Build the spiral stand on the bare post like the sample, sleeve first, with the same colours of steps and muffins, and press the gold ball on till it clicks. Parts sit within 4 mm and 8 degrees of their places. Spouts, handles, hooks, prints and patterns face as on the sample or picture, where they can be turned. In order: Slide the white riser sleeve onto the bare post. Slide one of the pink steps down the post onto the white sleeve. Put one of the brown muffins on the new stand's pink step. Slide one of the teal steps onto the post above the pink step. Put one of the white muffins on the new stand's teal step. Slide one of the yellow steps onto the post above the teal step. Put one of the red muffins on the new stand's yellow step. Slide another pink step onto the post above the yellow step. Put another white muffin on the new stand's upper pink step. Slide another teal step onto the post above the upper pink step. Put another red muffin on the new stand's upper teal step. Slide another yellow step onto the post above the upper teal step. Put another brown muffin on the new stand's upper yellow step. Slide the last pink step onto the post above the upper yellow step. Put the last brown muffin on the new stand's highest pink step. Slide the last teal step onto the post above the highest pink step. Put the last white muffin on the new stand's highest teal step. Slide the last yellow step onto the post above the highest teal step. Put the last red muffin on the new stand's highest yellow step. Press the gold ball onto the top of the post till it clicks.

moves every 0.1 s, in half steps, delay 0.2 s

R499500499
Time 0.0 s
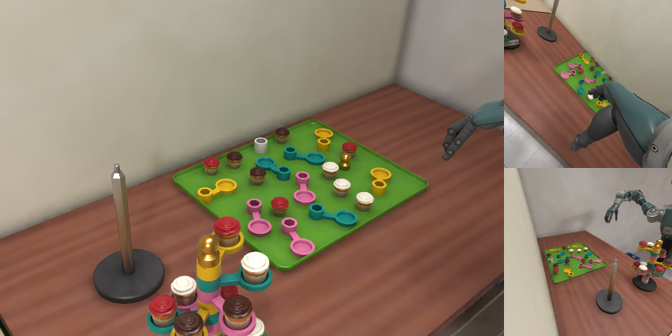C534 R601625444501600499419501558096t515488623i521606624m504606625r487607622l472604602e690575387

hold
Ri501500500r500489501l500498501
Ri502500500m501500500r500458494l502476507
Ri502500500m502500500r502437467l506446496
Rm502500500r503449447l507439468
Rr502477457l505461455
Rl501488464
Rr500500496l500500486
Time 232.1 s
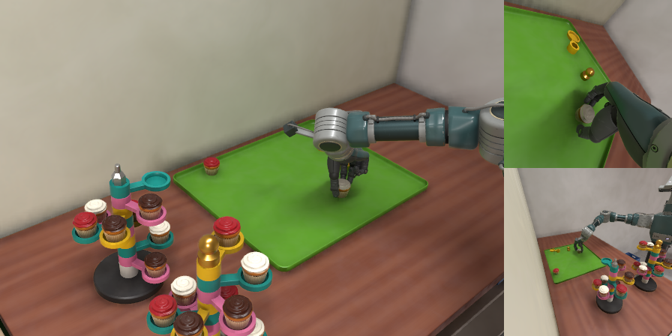C534 R559686513510599496549499587048t515516624i524578625m507578625r490540566l479539559e618618462

hold
R501500499t500505500i500495500m500494500
R501500499497500500500t500510500i500490500m500490500
Rt500504500i500499500m500498499r500500499
Rt500500501i500500501m500499500r501500500
Rt499500500i500499500m500498500
Rt500505499i500495499m500495499r500500498l500500499
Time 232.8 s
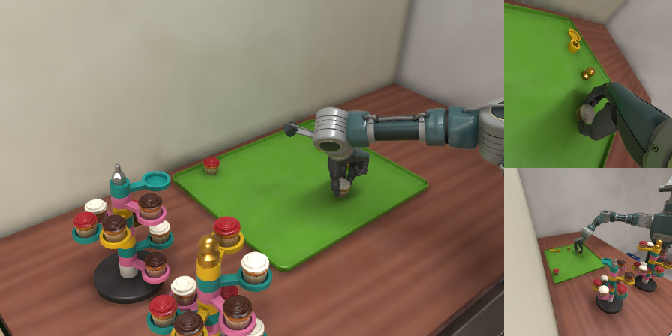C534 R559686513510599494549500587037t515521624i524573625m507573625r490540566l479539559e618618462

Rt500507499i500495499m500495499r499500497l500500497
Rt501507499
R500496497r500500497
R500490497t500506499i499497500m499496499r500500497l501501498
R499478496l501501498
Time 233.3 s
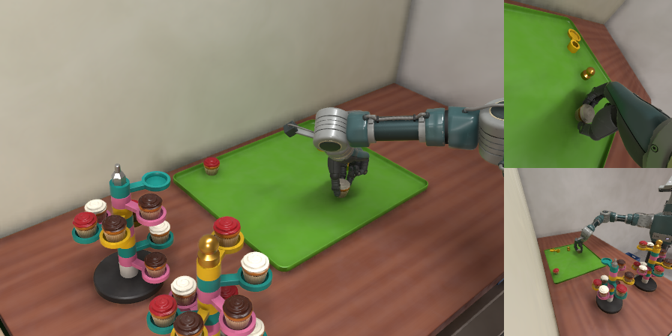C534 R559686513510599494549500587034t515522624i524571625m507571625r490540563l479540557e618618462

R493466493501498501500r500500497l500501498
R474450478500486500500
R452436462500474500500t500506499i500497499m500496499r500501498l500500498e490474498
R431428452500468500500
R423432446500468500500
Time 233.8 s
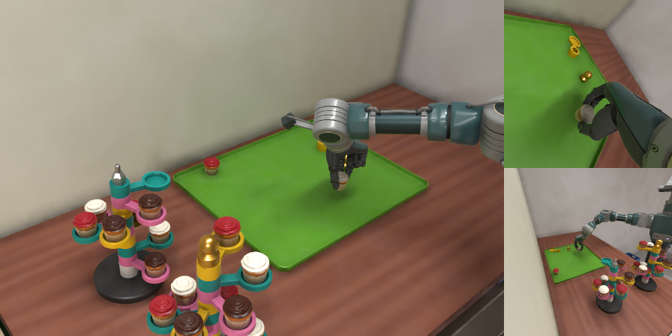C534 R556678511510599495544500590033t515522624i523570625m506570625r490540559l478541554e618617462

R418438443500468500500r500501499l500501499
R415442442500470500500
R413444441500472500500e447470492
R413446441500474500500e441468489
R413446441500478500500e438472486
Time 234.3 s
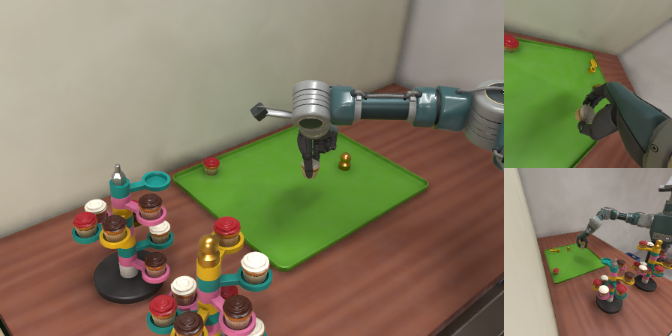C534 R536662497511599498518500598032t515523624i523569625m506569625r490542558l478541552e610610461

R413446441500480500500e433474483
R413446441501482501500e432472479
R413444441501484501500e429470473
R415444440500486500500
R413446441500486500500
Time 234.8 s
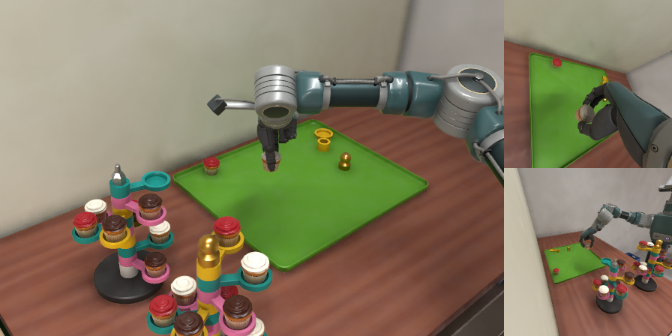C534 R513649483511599501499499600032t515523624i523569625m506569625r490542558l478542552e594602457

R413450441500486500500
R413450441501486501500
R412452439501484501500e424480447
R411454438500482500500e423480440
R411460438500482500500
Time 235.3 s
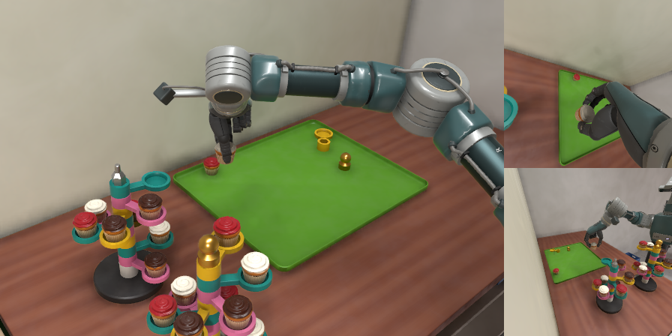C534 R491636469511599502487499599031t515523624i523569625m506569625r490542558l478542552e574596447

R411468438500482503500
R419484441500484503500t499506499r500501500
R431498449501486501500
R451512464
R471518477501496501500
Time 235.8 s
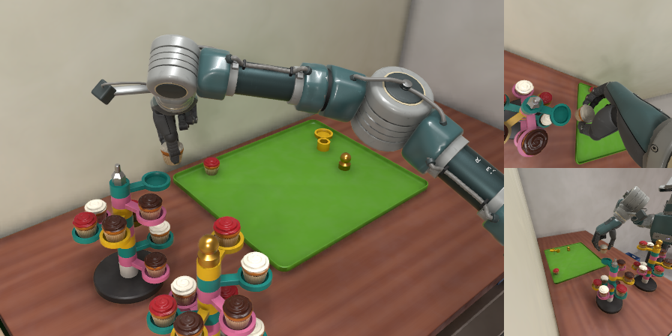C534 R469628454511599503472500596031t514523624i523569625m506569625r490542558l478542552e555593431

R491514490500498500500
R499504496
hold
R502500496
hold
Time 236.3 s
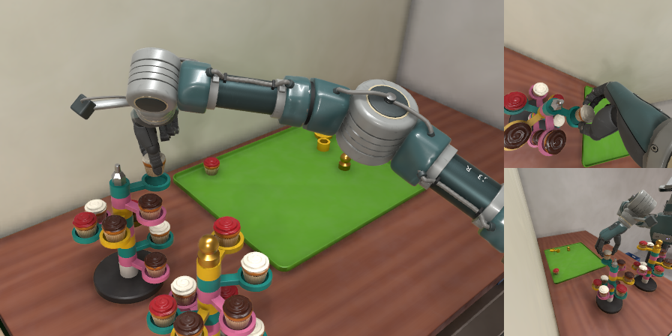C534 R463631450511599504469500595031t514523624i523569625m506569625r490543558l478542552e549596425

hold
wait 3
R503498497
hold
hold
hold
